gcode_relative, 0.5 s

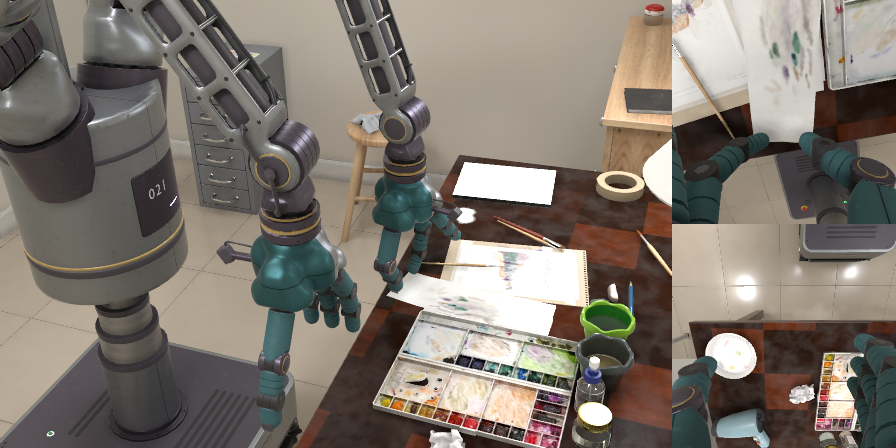R 659 -373 199, 0 0 -100, 0 100 0, 202, tips 0 -119 232, 37 116 235, 0 116 235, -37 116 235. L 669 115 39, -1 0 -100, -21 -98 0, 45, tips 0 38 232, 37 -161 210, 0 -35 235, -37 -162 209. Camera 1090 -1215 1017, -34 78 -52, 93 36 -5

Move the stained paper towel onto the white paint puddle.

T1 G91 G1 X-0.1 Y-0.1 Z0.0
T2 G91 G1 X0.7 Y-0.7 Z-0.8 A0.0 B0.0 C0.0 S45.2
